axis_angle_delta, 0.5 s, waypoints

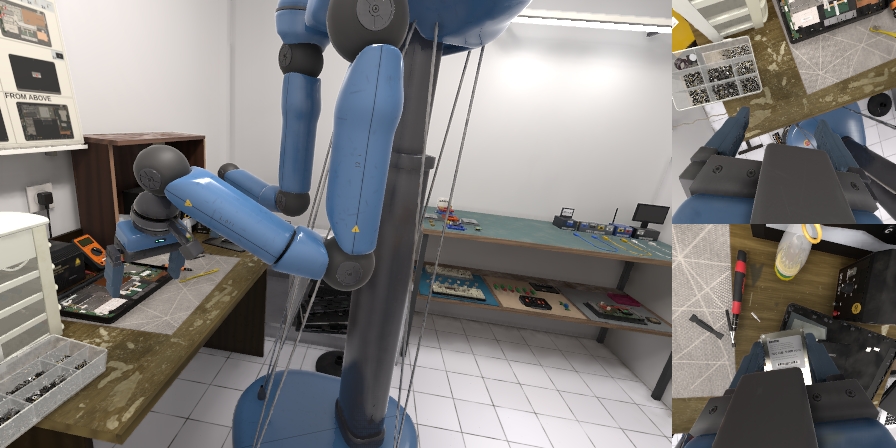R 289 -530 67, 20 -20 -96, -15 -97 17, 60. L 402 89 186, 21 -29 -93, -82 -57 0, 94. Base. Camera 273 712 491, -32 -90 -29, -95 31 10

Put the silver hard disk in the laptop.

right position: 12.9 13.7 1.6; rotation: -0.13 0.06 0.99 32.5; gripper: 5.0
left position: 0.0 0.0 0.0
base: 0.0 0.0 0.0
